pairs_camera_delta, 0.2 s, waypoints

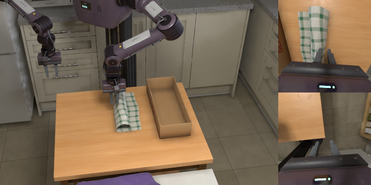R -444 -93 1953, 0 80 61, -99 8 -10, 36. L -120 44 1876, 0 79 61, -99 7 -10, 18. Base. Camera 1265, 0 -79 -61

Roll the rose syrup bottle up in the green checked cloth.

R: position x=-1 y=+0 z=+0 rotation rx=-0.1 ry=+0.0 rz=+0.0 | L: position x=-21 y=-2 z=-4 rotation rx=+0.1 ry=+0.1 rz=-0.1 | base forward=+0 left=+0 turn_left=+0.0
